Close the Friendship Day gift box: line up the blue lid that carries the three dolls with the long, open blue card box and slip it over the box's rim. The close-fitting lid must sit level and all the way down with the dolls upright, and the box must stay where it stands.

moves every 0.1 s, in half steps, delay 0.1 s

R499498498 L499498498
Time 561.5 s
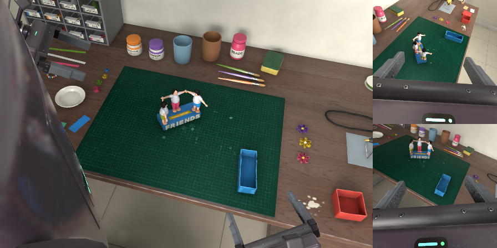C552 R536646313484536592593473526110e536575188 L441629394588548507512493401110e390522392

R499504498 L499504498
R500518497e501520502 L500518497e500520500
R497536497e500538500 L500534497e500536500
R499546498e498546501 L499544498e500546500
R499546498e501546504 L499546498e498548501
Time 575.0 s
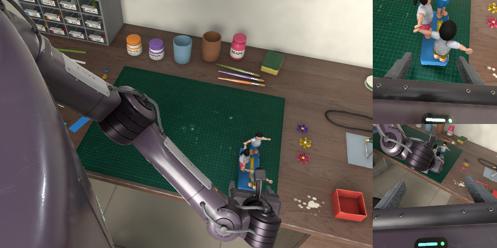C552 R555652281484536592593473526110e528570174 L544694347510565575599500486084e470622348

L490432433507498499500
L491432435509498498500e542470476
L492442445509500498500
L493458462507500499500e519486485
L495476481e503498495
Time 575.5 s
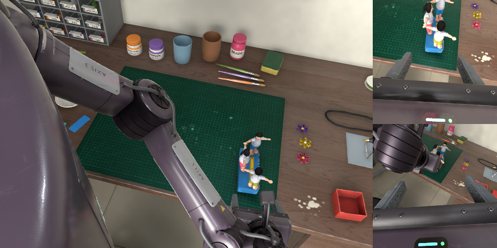C552 R555652281484536592593473526110e528570174 L542676329511560579599500486084e479615345

L496490495e499502496
Le499502496
hold
hold
L497498500502500499500
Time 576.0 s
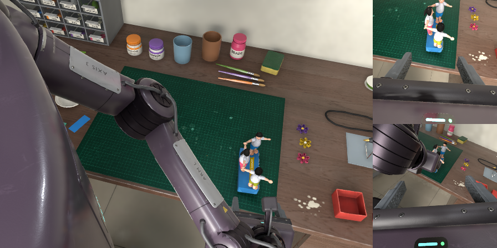C552 R555652281484536592593473526110e528570174 L541673326511559580599500487084e479615345

hold
L498498501500500500500
hold
hold
hold
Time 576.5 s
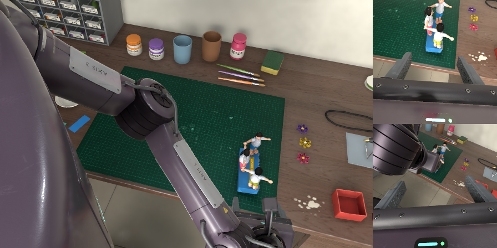C552 R555652281484536592593473526110e528570174 L542673326511558580599500487084e479615345

hold
hold
hold
hold
hold
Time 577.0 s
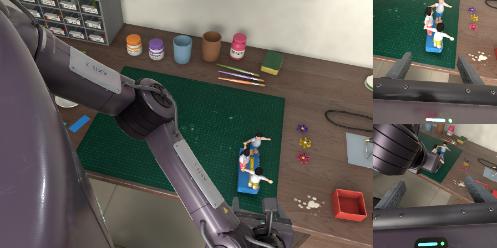C552 R555652281484536592593473526110e528570174 L542673326511558580599500487084e479615345

hold
hold
hold
hold
hold
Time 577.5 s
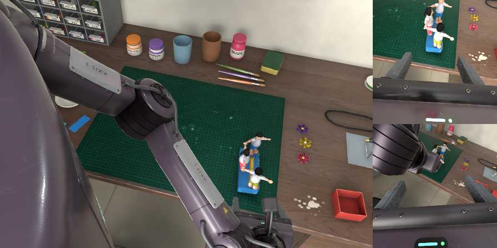C552 R555652281484536592593473526110e528570174 L542673326511558580599500487084e479615345

done
